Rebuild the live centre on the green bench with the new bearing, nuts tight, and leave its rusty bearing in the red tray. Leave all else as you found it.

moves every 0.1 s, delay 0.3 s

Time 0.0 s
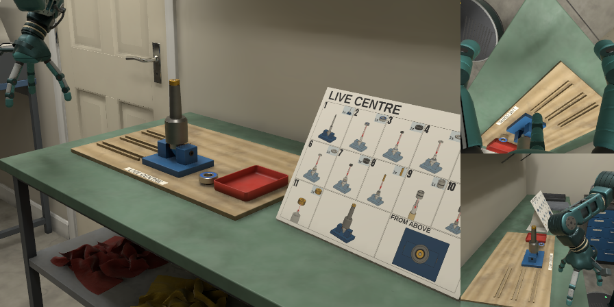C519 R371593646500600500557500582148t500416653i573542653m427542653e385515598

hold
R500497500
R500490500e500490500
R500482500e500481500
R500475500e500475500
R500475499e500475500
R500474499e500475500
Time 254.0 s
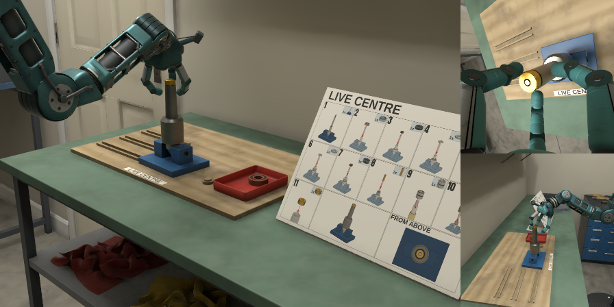C519 R462583624506584554490554417042t500470653i525515652m474515652e413566533

R502500485t500507498
R498500484t500509497
R496500483t500510497
R498500484t500508497
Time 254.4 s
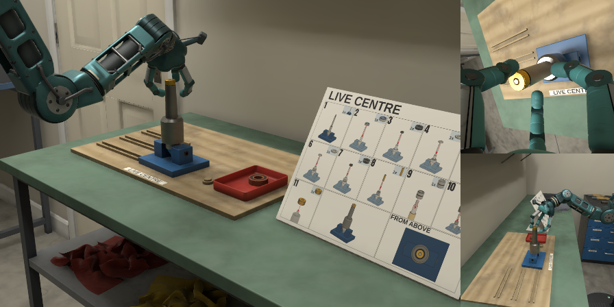C519 R465583619506584554490554417047t500464654i525515652m474515652e413567530

R505499498t500502499
R511500514500500500500t500498501
R508500524t500496501
R499501524t500497501
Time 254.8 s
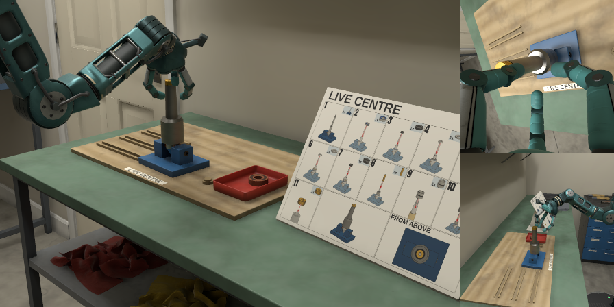C519 R464583612506584554490555417040t500474651i525515652m474515652e413568528

R487500519
R482499513
R486498506
hold
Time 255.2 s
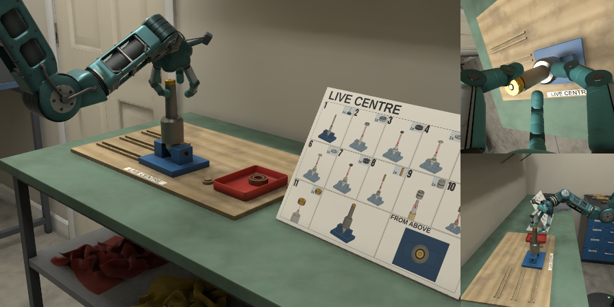C519 R466583621506584554490554417042t500471652i525515652m474515652e415566533

hold
hold
hold
R501499502494487500500
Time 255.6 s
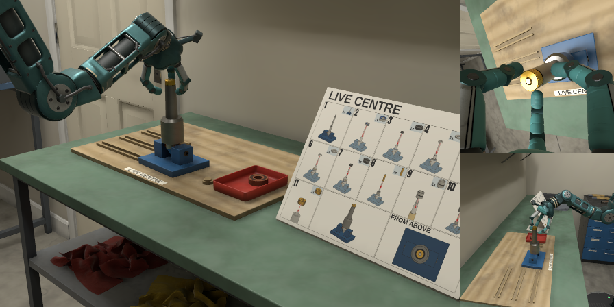C519 R461582624506584554490554417042t500470652i525515652m474515652e413566533

R501498503487473500500
R504495504484467498500
R504495504484466497500
R503495504485467495500
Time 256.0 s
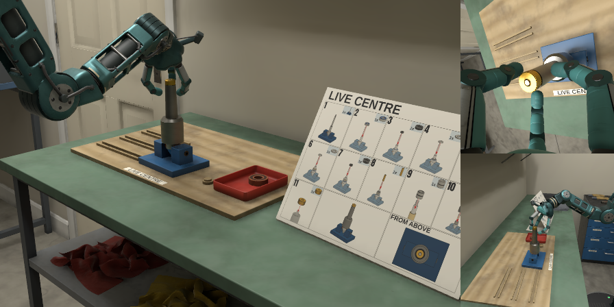C519 R461583624500587550500550413042t500470652i525515652m474515652e420562538

R500494503485467494500
R498495502486467492500
R497494502487466490500
R498495502489467488500
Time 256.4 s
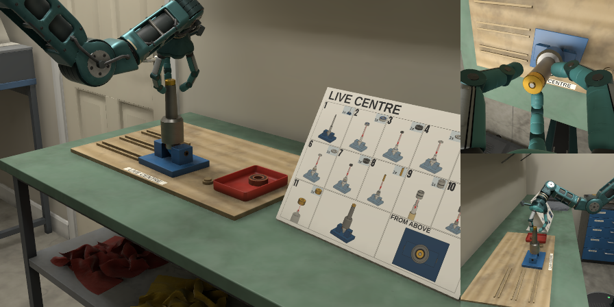C519 R463581625487596526544529415042t500470652i525515652m474515652e433547552

R499495503490469488500
R499497502494480493500
hold
hold
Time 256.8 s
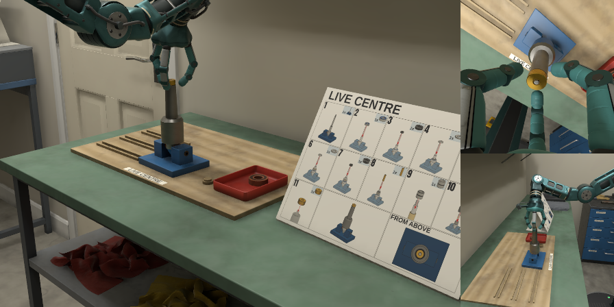C519 R462579625495600504582506443042t500470652i525515652m474515652e436532565

hold
hold
hold
R501501500500500499500
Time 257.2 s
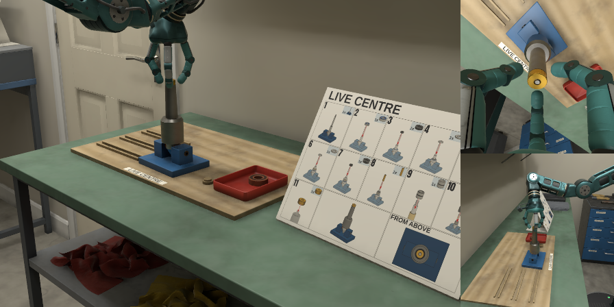C519 R462579625499600500588501453042t500470652i525515652m474515652e436530566

hold
hold
hold
Rt500504500i497498500m504498500
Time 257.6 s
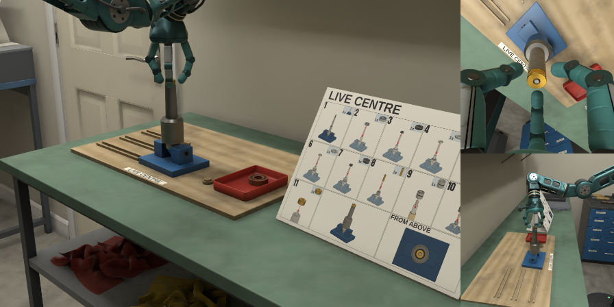C519 R462579625500600500588500453042t500470652i525515652m474515652e436530566

hold
Ri497498500m504498500
Rt500504500i496498500m504498500
Rm504498500
Rt500504500i496498500m504498500
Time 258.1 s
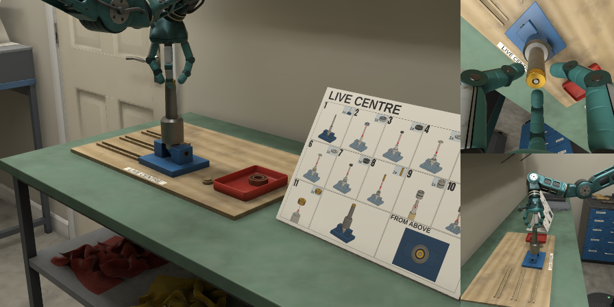C519 R462579625500600500588500453036t500474652i523513652m477513652e436530566

Rt500504500i496498500m504498500
Rt500504500m504498500
Rt500499500i496498500m504498500
Ri496498500m501500500
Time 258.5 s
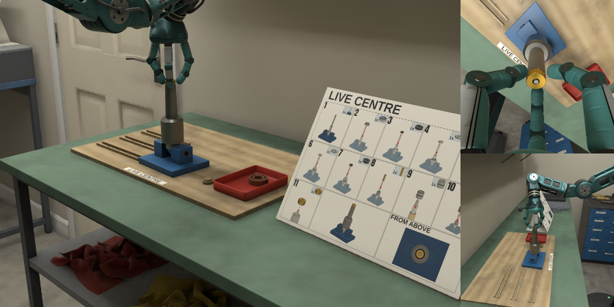C519 R462579625500600500588500453027t500478652i519511652m481511652e436530566

Rt500501500i501500500
Rt500519492i479488487m523487486
Rt500532481i464479470m538478469
Rt500530482i467481472m535480471
R499499500500507500500t500533479i464479468m538478466
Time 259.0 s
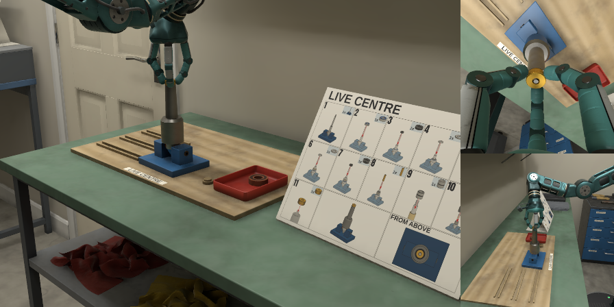C519 R462579625500600500588500453023t500478652i516509652m483510653e436530566

R499499500500519500500i465480469
R499499500500528500500
R499499500500532500500t500537474i462478463m541476459
R499499500500531500500
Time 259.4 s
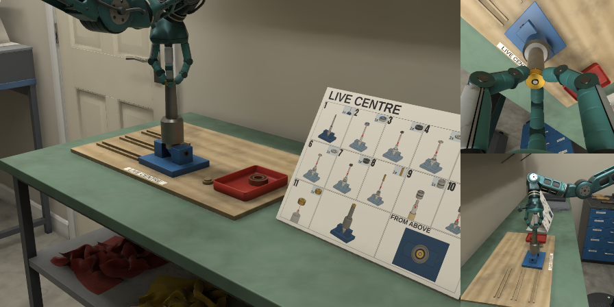C519 R462579625500600500585500447018t500480652i513508651m485509652e435533565

R499499500501525500500
R499499501501517499500t500540470i459476457m544474453
R499499501500508499500t500543465i457475450m546473445
hold
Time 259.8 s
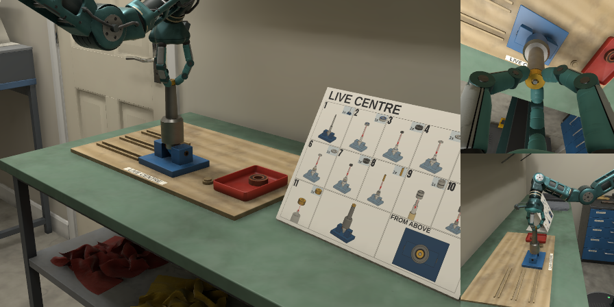C519 R462579625499600500555500416018t500481652i513507650m485509651e432541561

Rm546473446
Ri457475451
R499498501500504500500
R499498501500510500500
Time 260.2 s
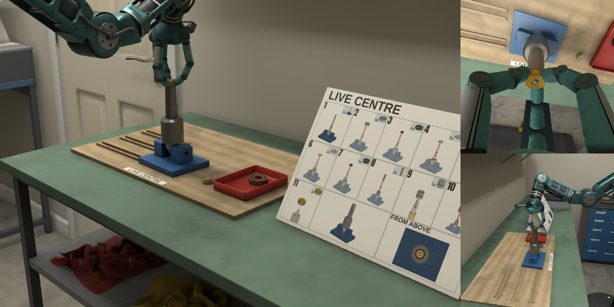C519 R462579625500600500546500411017t500481651i513507650m485509651e431542560

R499498501500515500500
R499498501500517499500
R499498502501514499500
hold
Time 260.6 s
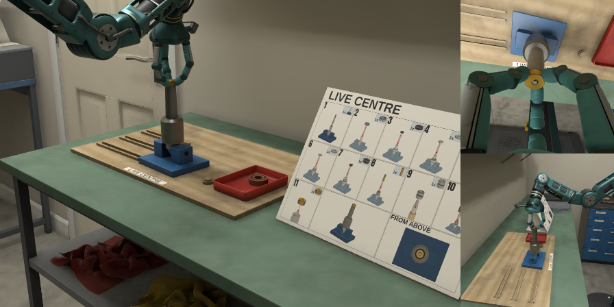C519 R462579625499600500535500406017t500480651i512507650m485509651e430543560

hold
hold
R500498502500507500500
R500498502500514500500
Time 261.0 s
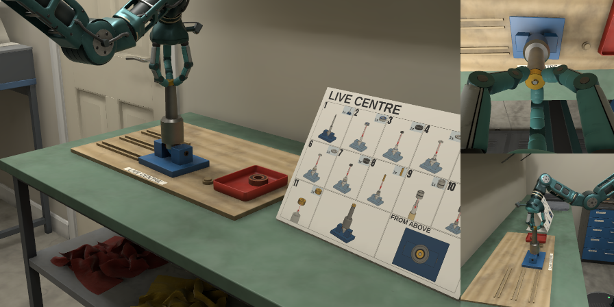C519 R462579625499600500523500403017t500481651i513507650m485509651e428545559

R500498501500518499500
R500498501500517499500
R500498501500511499500
hold
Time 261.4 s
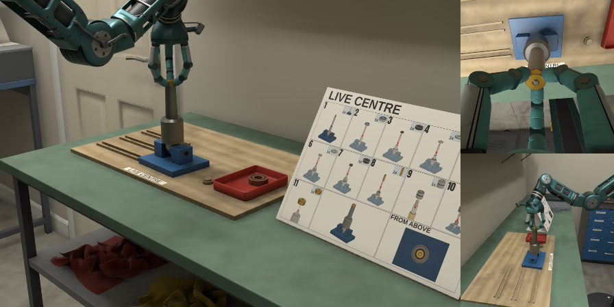C519 R462579625499600500509500400017t500481650i513508650m485509651e427546558

hold
R500498501501508500500
R500498501501515500500
R500498501500519500500t500541467m547472445
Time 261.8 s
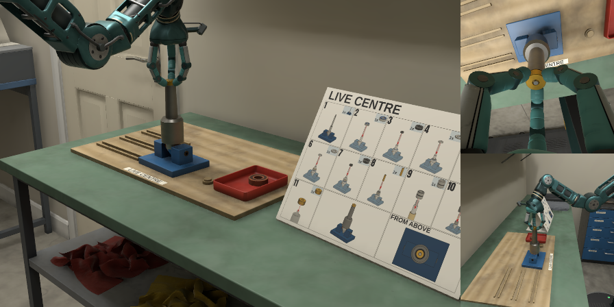C519 R462579625500600500500500400017t500482650i513508650m485509651e426547558

R500498501500518499500
R500498501500512499500
Rt500540469i459477454m549471444
R497498502500502500500i460478455
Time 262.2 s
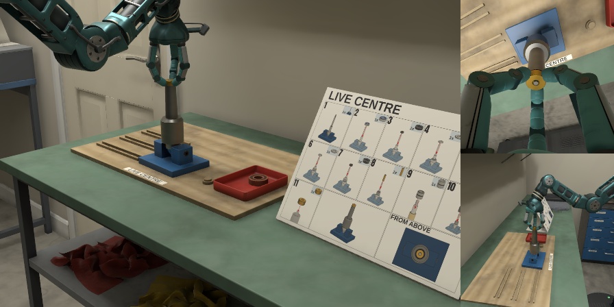C519 R463579625500600500479500402017t500483650i511506650m482510652e424548558

hold
Rt500532479i467482469m543474462
Rt500512494i487493492m518489491
Rt500499500i500500501m500500501
